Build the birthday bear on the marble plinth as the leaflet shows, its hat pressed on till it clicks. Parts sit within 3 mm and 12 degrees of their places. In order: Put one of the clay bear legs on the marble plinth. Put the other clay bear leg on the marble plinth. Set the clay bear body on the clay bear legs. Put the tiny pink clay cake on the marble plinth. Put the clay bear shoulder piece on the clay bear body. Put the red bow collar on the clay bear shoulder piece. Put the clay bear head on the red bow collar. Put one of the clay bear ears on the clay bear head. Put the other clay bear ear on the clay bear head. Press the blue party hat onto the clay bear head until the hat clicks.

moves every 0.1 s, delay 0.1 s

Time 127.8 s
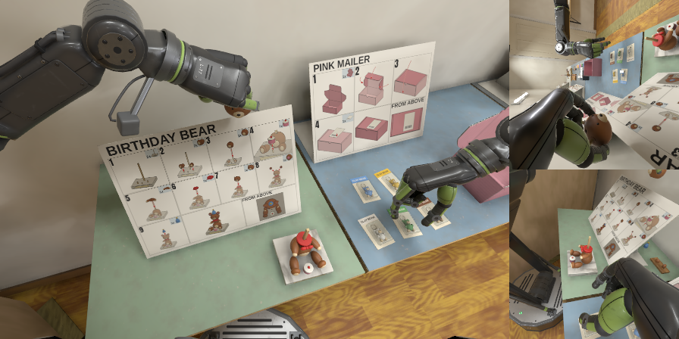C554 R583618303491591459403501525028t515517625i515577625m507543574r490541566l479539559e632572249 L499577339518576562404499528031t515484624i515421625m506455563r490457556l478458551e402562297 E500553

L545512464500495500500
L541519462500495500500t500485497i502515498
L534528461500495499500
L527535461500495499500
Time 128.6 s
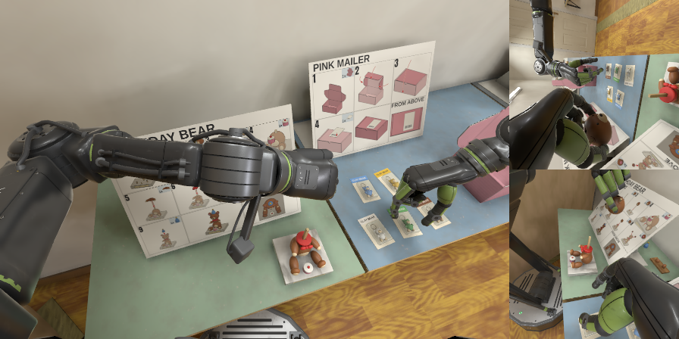C554 R583617303491591459403501525028t515517625i515577625m507543574r490541566l479539559e632572249 L526600310509576564401499515031t515483624i515421625m506455563r490457556l478458551e427576306 E500553

L507533473500497500500
L504524483500498500500
L501517491
L499511496
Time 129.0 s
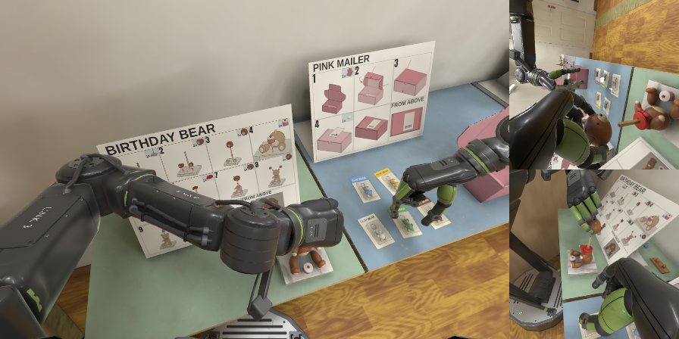C554 R583617303491591459403501525028t515517625i515577625m507543574r490541566l479539559e632572249 L529615299506576564401499511031t515483624i515421625m506455563r490457556l478458551e434589302 E500553

L499505499
hold
hold
hold
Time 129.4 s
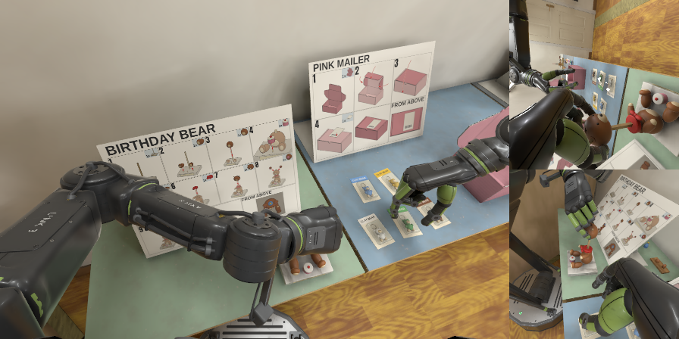C554 R583617303491591459403501525028t515517625i515577625m507543574r490541566l479539559e632572249 L530618299506576564401499511031t515483624i515421625m506455563r490457556l478458551e434592301 E500553

L499498499500499499500
L498499500500498498500
L497501501500498498500
L497503500
L499504499
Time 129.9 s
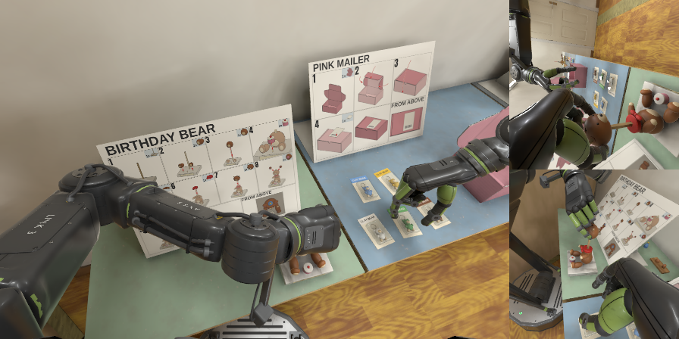C554 R583617303491591459403501525028t515517625i515577625m507543574r490541566l479539559e632572249 L529619299506576564400501509031t515483624i515421625m506455563r490457556l478458551e433593300 E500553

L499504499
L499504499
L499505499t502485498
L499504499
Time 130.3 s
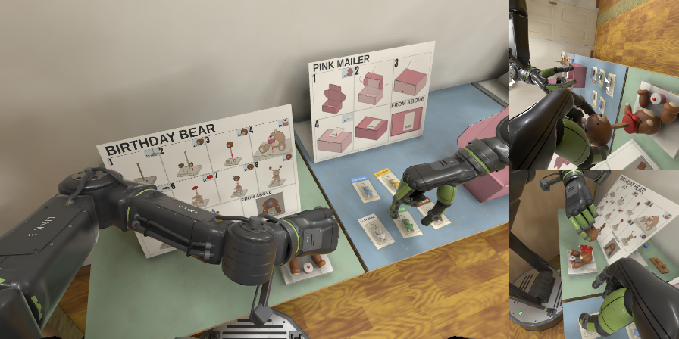C554 R583617303491591459403501525028t515517625i515577625m507543574r490541566l479539559e632572249 L529621299506576564400501509031t515483624i515421625m506455563r490457556l478458551e432594299 E500553

L499502499
L499500499
hold
hold
L499505499
